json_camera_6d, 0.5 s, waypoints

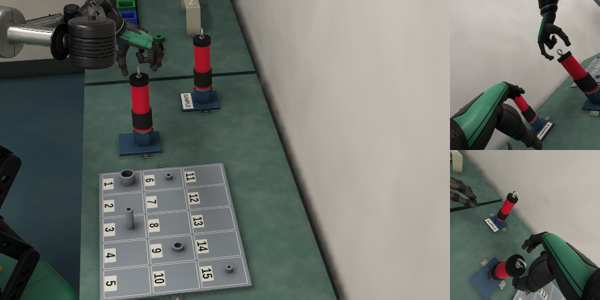R -224 -214 1960, 0 82 57, 91 -24 34, 62, tips 15 8 125, 24 86 126, 6 85 125, -10 41 66, -21 39 59. L -274 -284 2194, 64 75 14, -63 41 67, 96, tips 15 12 123, 21 -106 124, 4 -106 125, -12 -107 122, -28 -104 102. Base. Camera 1184, 0 -82 -58
{"right": {"position": [-0.224, -0.214, 1.960], "rotation": [-0.420, -0.519, 0.745, 0.908, -0.240, 0.345], "gripper": 0.062, "thumb": [0.015, 0.008, 0.125], "index": [0.024, 0.086, 0.126], "middle": [0.006, 0.085, 0.125], "ring": [-0.010, 0.041, 0.066], "little": [-0.021, 0.039, 0.059]}, "left": {"position": [-0.274, -0.284, 2.194], "rotation": [-0.445, 0.516, -0.731, -0.625, 0.405, 0.667], "gripper": 0.096, "thumb": [0.015, 0.012, 0.123], "index": [0.021, -0.106, 0.124], "middle": [0.004, -0.106, 0.125], "ring": [-0.012, -0.107, 0.122], "little": [-0.028, -0.104, 0.102]}, "base": [0.000, 0.000, 0.000]}

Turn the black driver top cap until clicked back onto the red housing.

{"right": {"position": [-0.219, -0.242, 1.876], "rotation": [-0.420, -0.518, 0.745, 0.907, -0.239, 0.345], "gripper": 0.062, "thumb": [0.015, 0.008, 0.125], "index": [0.024, 0.086, 0.126], "middle": [0.006, 0.085, 0.125], "ring": [-0.010, 0.041, 0.066], "little": [-0.021, 0.040, 0.059]}, "left": {"position": [-0.274, -0.284, 2.194], "rotation": [-0.445, 0.517, -0.731, -0.625, 0.405, 0.667], "gripper": 0.096, "thumb": [0.015, 0.012, 0.123], "index": [0.021, -0.106, 0.124], "middle": [0.004, -0.106, 0.125], "ring": [-0.012, -0.107, 0.122], "little": [-0.028, -0.104, 0.102]}, "base": [0.000, 0.000, 0.000]}
